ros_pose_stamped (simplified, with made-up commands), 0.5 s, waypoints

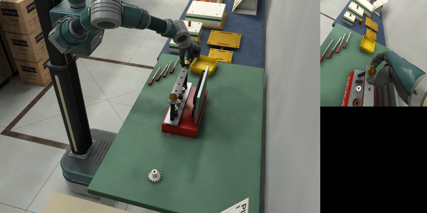R 541 26 196, 0 0 -100, 35 94 0, 38, tips 15 20 124, 24 73 125, 7 73 125, -10 40 66, -22 40 59. Base. Camera 733 -1131 918, -20 74 -65, 96 27 1
pose: {position: {x: 0.5408, y: 0.0264, z: 0.1957}, orientation: {x: -0.177, y: -0.984, z: 0.002, w: 0.002}}
gripper: {position: 0.0384}
thumb: {thumb_x: 0.0146, thumb_y: 0.0200, thumb_z: 0.1240}
index: {index_x: 0.0239, index_y: 0.0735, index_z: 0.1251}
middle: {middle_x: 0.0066, middle_y: 0.0733, middle_z: 0.1253}
ring: {ring_x: -0.0099, ring_y: 0.0405, ring_z: 0.0661}
little: {little_x: -0.0216, little_y: 0.0395, little_z: 0.0593}
base: {forward: 0.0000, left: 0.0000, turn_left: 0.000}

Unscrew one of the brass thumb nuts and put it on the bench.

pose: {position: {x: 0.5392, y: 0.0283, z: 0.1951}, orientation: {x: -0.176, y: -0.984, z: 0.002, w: 0.002}}
gripper: {position: 0.0382}
thumb: {thumb_x: 0.0147, thumb_y: 0.0196, thumb_z: 0.1241}
index: {index_x: 0.0235, index_y: 0.0729, index_z: 0.1249}
middle: {middle_x: 0.0058, middle_y: 0.0737, middle_z: 0.1253}
ring: {ring_x: -0.0099, ring_y: 0.0402, ring_z: 0.0657}
little: {little_x: -0.0214, little_y: 0.0395, little_z: 0.0594}
base: {forward: 0.0002, left: -0.0001, turn_left: 0.000}
